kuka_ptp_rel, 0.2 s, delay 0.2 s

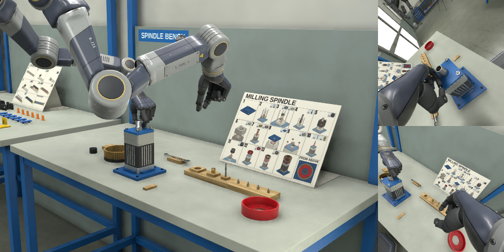R joints 77 40 -55 88 68 -84 -21, 465 -350 1152, -8 33 -94, 96 26 1, 12, tips 15 28 125, 15 66 125, 6 44 74, -10 40 66, -21 39 60. L joints 12 54 -66 39 87 -68 -85, 542 31 1008, 0 0 -100, 12 99 0, 0, tips 19 -35 105, 19 -56 108, 6 -45 63, -10 -41 57, -22 -41 51. Torso joints 843. Base. Camera -478 -1222 1382, 70 68 -22, 70 -71 1

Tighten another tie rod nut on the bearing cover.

R: PTP_REL {A1 0.12, A2 -0.07, A3 -0.01, A4 0.17, A5 -0.01, A6 -0.08, A7 0.01}
R: GRIP(11.1)
L: PTP_REL {A1 5.98, A2 -2.95, A3 -3.90, A4 9.63, A5 -4.78, A6 7.45, A7 15.37}
L: GRIP(6.3)
L: SET_index({index_x 0.3, index_y -1.9, index_z 0.1})
